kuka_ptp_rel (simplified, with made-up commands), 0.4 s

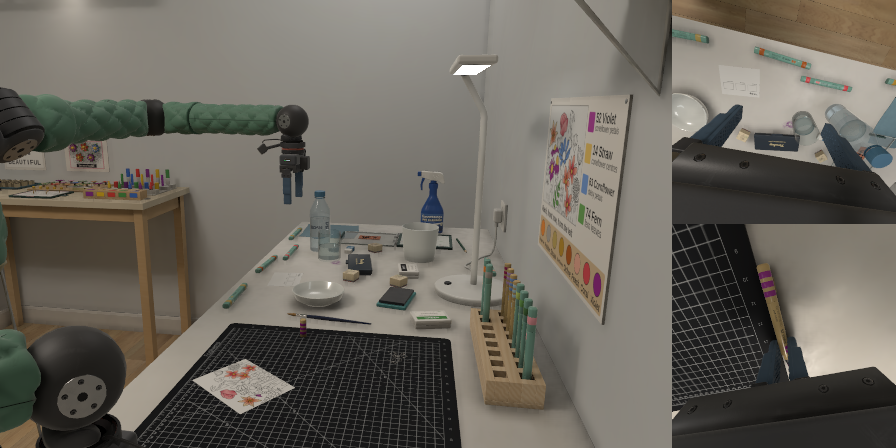R joints 73 64 -89 110 78 -78 46, 693 -379 15, 0 0 -100, 2 -100 0, 11. L joints 128 89 -128 107 91 -90 18, 609 665 204, 0 0 -100, 0 100 0, 110. Torso joints 610. Base. Camera 997 -750 457, -18 96 -22, 98 19 0

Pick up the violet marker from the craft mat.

R: PTP_REL {A1 2.03, A2 -0.04, A3 -0.12, A4 0.94, A5 1.87, A6 -1.11, A7 -1.89}
R: GRIP(0.0)
L: PTP_REL {A1 -0.98, A2 -1.43, A3 0.29, A4 1.43, A5 5.12, A6 3.27, A7 -10.33}
L: GRIP(57.7)
